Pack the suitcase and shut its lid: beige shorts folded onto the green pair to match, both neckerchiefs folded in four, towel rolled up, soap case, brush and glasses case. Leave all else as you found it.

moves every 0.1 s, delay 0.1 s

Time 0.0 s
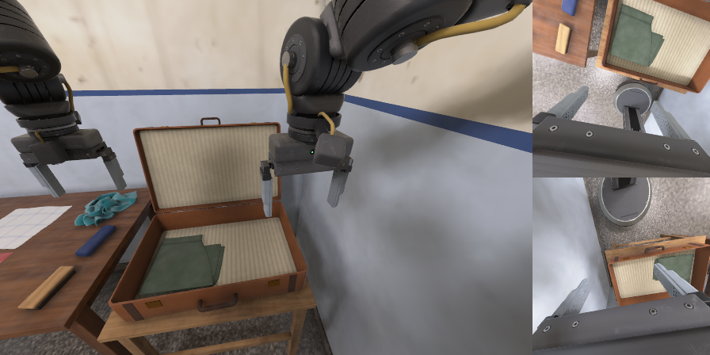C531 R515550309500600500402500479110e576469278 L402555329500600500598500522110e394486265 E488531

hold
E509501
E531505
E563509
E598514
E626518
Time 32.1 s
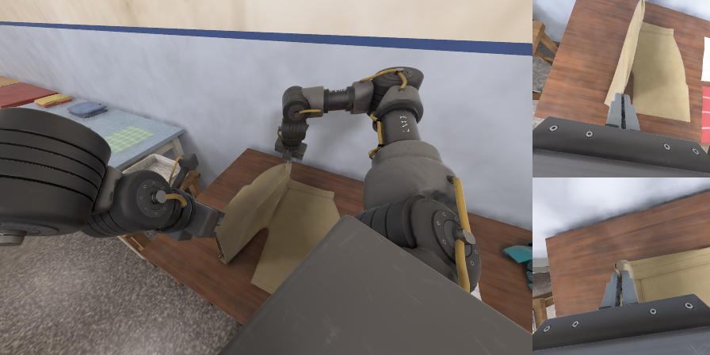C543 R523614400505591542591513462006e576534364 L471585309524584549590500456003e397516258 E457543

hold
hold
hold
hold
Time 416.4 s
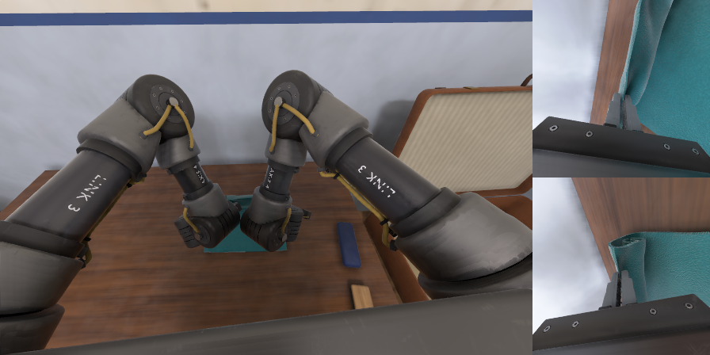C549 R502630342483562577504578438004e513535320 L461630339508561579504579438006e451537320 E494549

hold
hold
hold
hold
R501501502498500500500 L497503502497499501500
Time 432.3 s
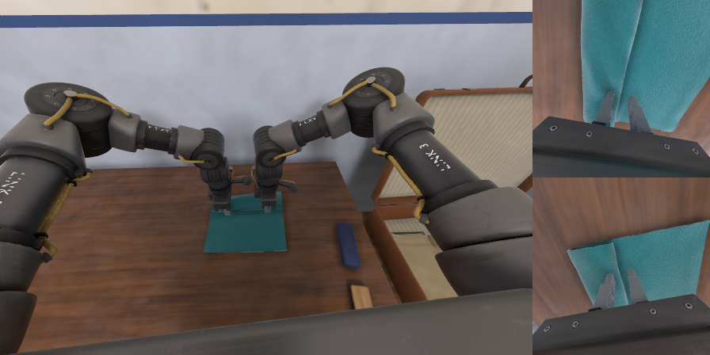C549 R501643338500600500508500400024e552540335 L463643335500600501507501400025e414541320 E494549

R501499487 L502499487
R501499487 L501499488
R501500487 L501500488
R501500487 L501500488
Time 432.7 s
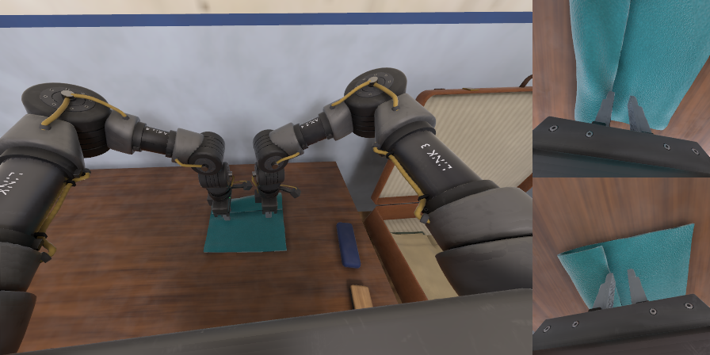C549 R501642332500600500507500400024e553540335 L464643330500600500506500400025e413541319 E494549

R501500486500501500500 L501500487500501500500
R502499486 L501499487
R501499486 L501499487
R501499487 L501499488
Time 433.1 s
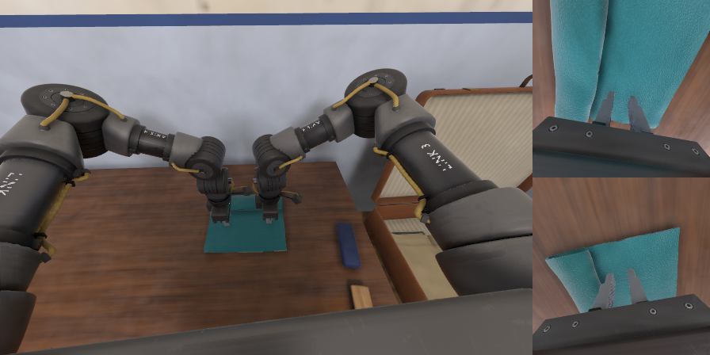C549 R502642327500600500506500400024e553540335 L464643325500600500506500400025e413541319 E494549

R501500486500501500500e497498499 L501500488500501500500
R501500487 L502500488e503498500
R501500487 L502499487
R501499488 L502499488
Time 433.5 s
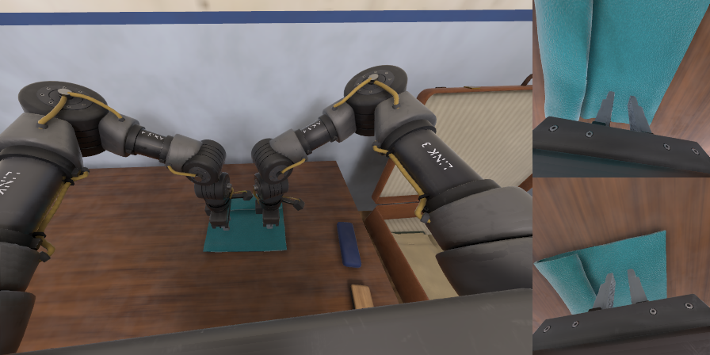C549 R502641321500600500505500400024e552539335 L465641320500600500505500400025e413540319 E494549

R502500489 L501500490
R501500492 L500500493500501500500
L500500496
hold
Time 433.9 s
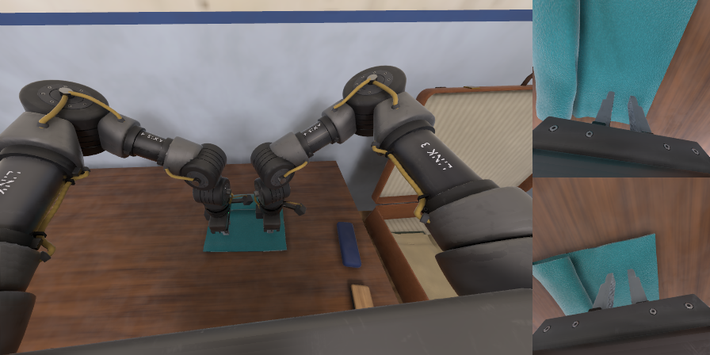C549 R503641318500600500505500400024e551539335 L465641316500600500504500400025e414540319 E494549

hold
hold
R500494503 L500495502500499500500
R499490508500499500500 L499490505500498500500
R499489515500498500500 L499489511500498500500
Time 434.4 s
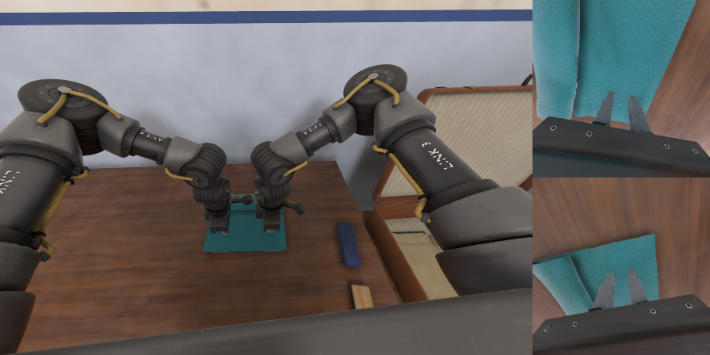C549 R503640318500600500505500400024e551538335 L465640316500600500505500400025e414539319 E494549

R498493520500498500500 L499492516500498500500
R498495525 L498496521
R497497528500499500500 L497498525500499500500
R497498529500499500500e501496500 L497498528
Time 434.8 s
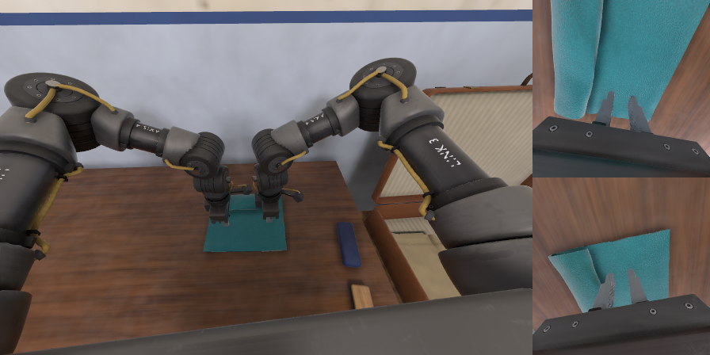C549 R502637327500600500507500400024e553536335 L464637323500600500507500400025e413537319 E494549

R497499531500499500500e497495499 L497498530500499500500
R497499531e495497499 L497498531
R497499532e497502500 L497499531
R497499531501499500500e496502500 L497499531
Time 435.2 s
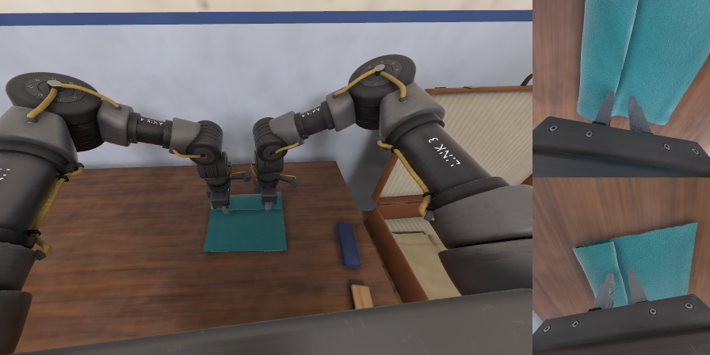C549 R500637339500600499508499400024e553535334 L463637336500600500508500400025e413537319 E494549

R498500529e493501499 L498500530500499500500
R498499526 L498500528
R497500525 L497501525
R497509521 L498509521
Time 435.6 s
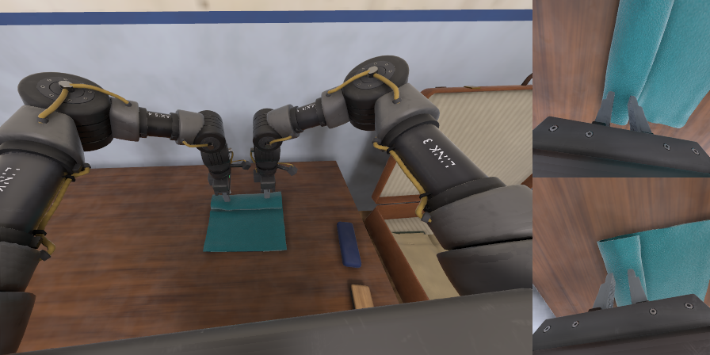C549 R499636351500600500509500400024e550535334 L462636348500600499509499400025e416537320 E494549

R498518517 L499517517
R499520510 L499519510e506511502
R500516504 L499515504
R500508497 L500508498
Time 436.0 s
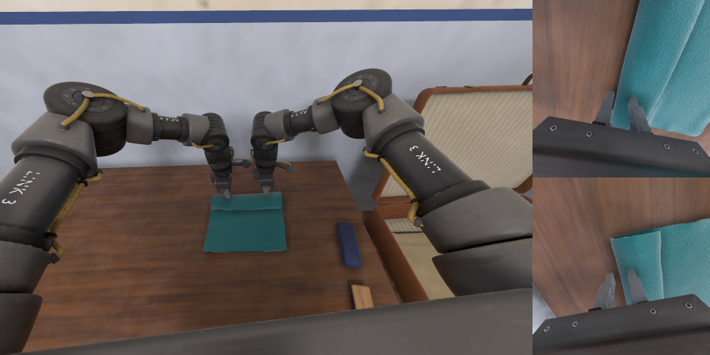C549 R499642357500600500509500400024e547540334 L461642353500600499509499400025e420541320 E494549

R501502494 L501502494
R501500490 L501500491
R501499489 L501500489
R501499487 L501499488
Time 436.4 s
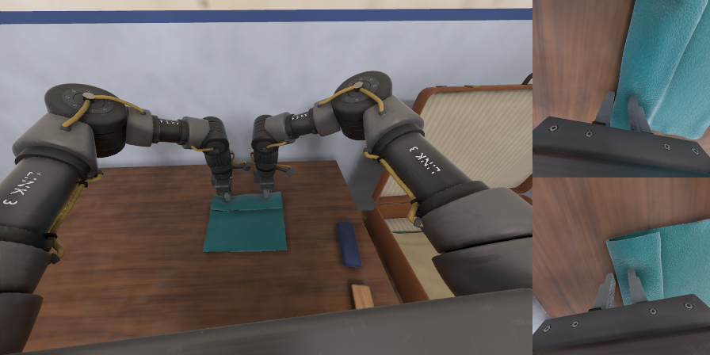C549 R499643354500600500509500400023e547541334 L462643351500600500509500400025e419542321 E494549

R502499487 L501498488500501500500
R502499487500501500500 L501499488
R501499488 L501499488
R501499488 L501500488
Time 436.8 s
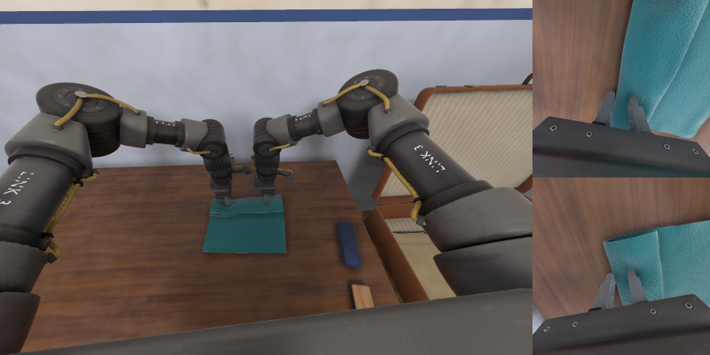C549 R500643349500600500508500400023e550540335 L462643346500600500508500400025e417541320 E494549

R501499487499500500500 L501499488500501500500
R501499487e501495500 L501499488
R501499487500501500500e501496500 L502499487
R501499487 L502500487
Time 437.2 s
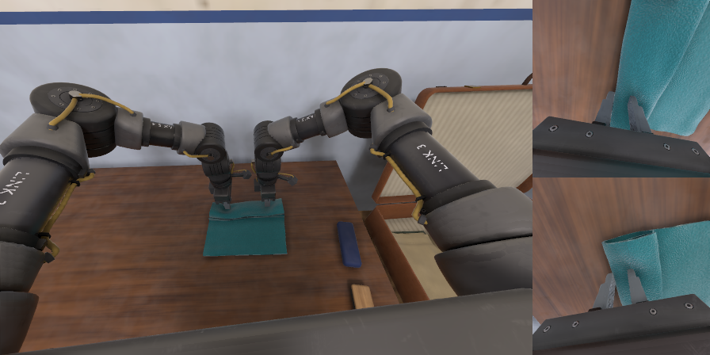C549 R500643344500600500508500400023e551540335 L462643341500600500507500400025e416541320 E494549

R502500487 L501500488
R502499487 L501499488
R501499487 L501499488500501500500
R500499490499501500500 L501499491
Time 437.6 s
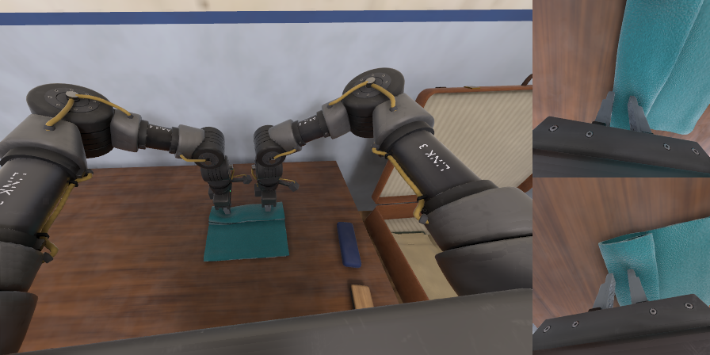C549 R501643339500600500507500400023e552540335 L463643336500600500507500400025e415541320 E494549

R500500493 L501499493
R501500496 L500500496
hold
hold
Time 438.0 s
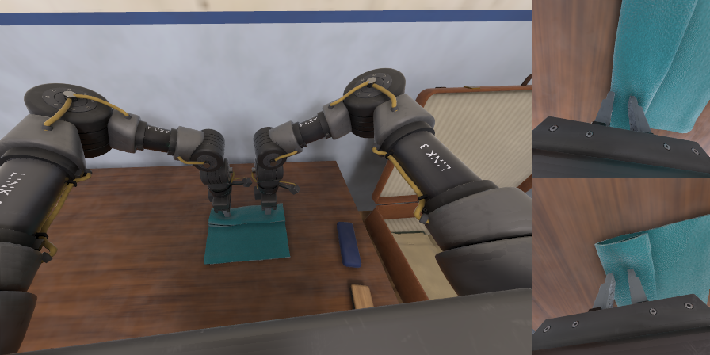C549 R501643336500600499507499400023e552540335 L463643334500600500506500400025e414541320 E494549

hold
R500499498 L501499498
R500499495 L501499496
R501498492 L501498493
R501498491 L500498491
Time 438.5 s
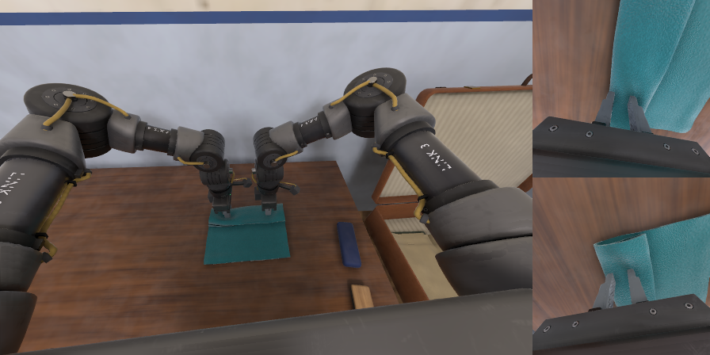C549 R501642335500600499506499400023e552540335 L464643333500600500506500400025e414541319 E494549

R501499490 L501499490
R501500490 L501499489
R501500489 L501500489e500497500
R501499489 L501500489
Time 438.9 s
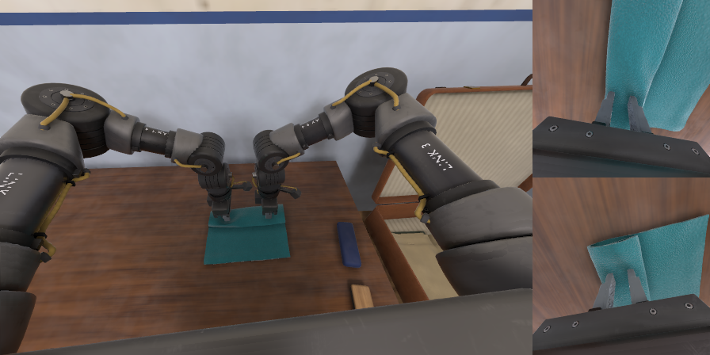C549 R501642331500600500507500400023e553540335 L464642329500600500506500400025e413541319 E494549

R501499489 L501500489
R501500490 L501500489
R500500490 L501500489
R500500490 L501500490
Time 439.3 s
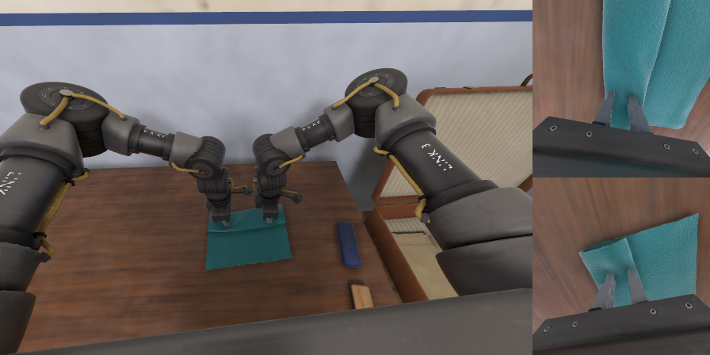C549 R502642327500600500506500400024e553540335 L464642325500600500506500400025e413540319 E494549

R501500491 L501500491
R501500493 L501500494
L500500496
hold
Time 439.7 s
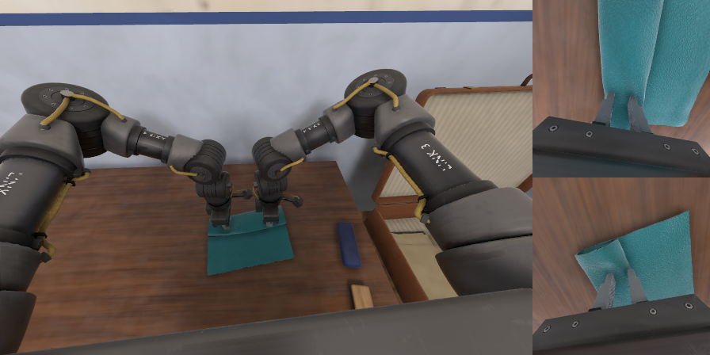C549 R502642324500600500507500400024e553540335 L465643322500600500506500400025e413541319 E494549

hold
hold
R500496500500499500503 L500496500500499500500
R500492500500499500504 L500492500500499500503
R500487502500498500500e499487498 L501487500500498500500
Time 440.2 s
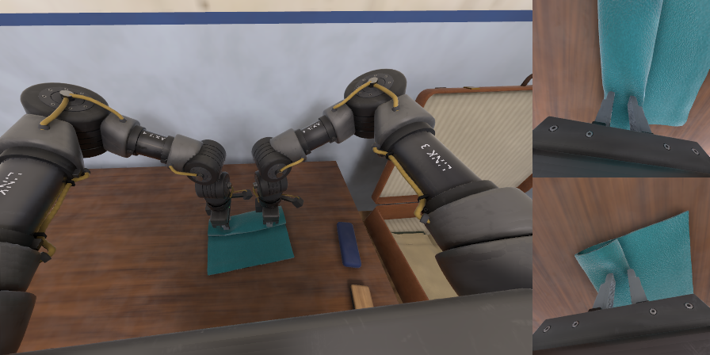C549 R502642324500600499507499400024e553540335 L464642321500600500507500400025e413540319 E494549

R500486503500498500505 L501486500500498500507
R500488505499497500500 L500488501498497499500
R499492506496496500505 L499492501496496499505
R499495509495495499500 L497495503495495499500
